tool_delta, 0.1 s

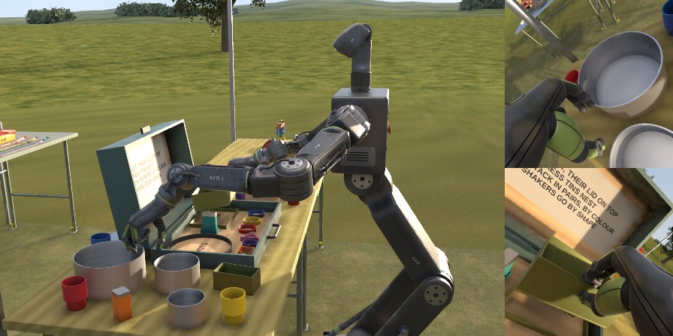R -93 519 1821, -42 90 9, -88 -43 19, 0, tips 15 39 124, 24 54 125, 6 55 126, -10 43 56, -22 42 51. L -294 534 1282, -1 100 0, 99 1 15, 49, tips 15 -15 124, 23 -79 125, 6 -79 125, -10 -40 66, -22 -39 59. Base. Camera 668, 0 24 97, 100 2 0

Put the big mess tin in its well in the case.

R500485531499500500500t504515495i497491497m500490495r500499500l500500500 L467484501500500481501t500500500i500500500m500500500r500500500l500500500
